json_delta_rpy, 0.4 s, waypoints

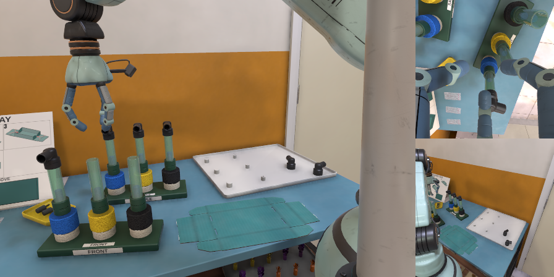R 476 360 282, 1 -1 -100, -80 60 -1, 44, tips 0 -30 146, 26 15 147, -26 15 147. Base. Camera -154 449 406, 82 -50 -28, -53 -85 -3

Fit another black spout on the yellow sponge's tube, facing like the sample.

{"arm": {"position": {"x": -3.3, "y": -145.3, "z": -0.6}, "rotation": {"roll": -0.3, "pitch": 0.2, "yaw": -10.0}, "thumb": {"thumb_x": 0.0, "thumb_y": -0.5, "thumb_z": 0.1}, "index": {"index_x": 0.0, "index_y": -0.1, "index_z": 0.1}, "middle": {"middle_x": 0.0, "middle_y": -0.1, "middle_z": 0.1}}, "base": {"forward": 0.0, "left": -0.1, "turn_left": 0.0}}
